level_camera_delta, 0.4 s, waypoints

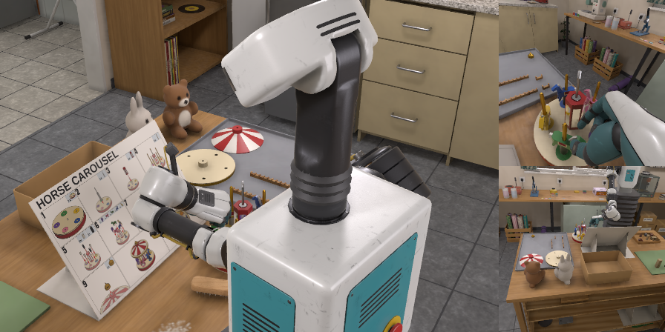R -83 928 1245, 0 88 48, 100 -2 4, 9, tips 15 30 124, 15 64 125, 7 44 71, -10 41 63, -22 40 58. Base. Camera 1860, 0 54 84, 100 0 0

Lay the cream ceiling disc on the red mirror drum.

R556450485499499499499t500500500i500500501m500500502r500500503l501500502 B500500500
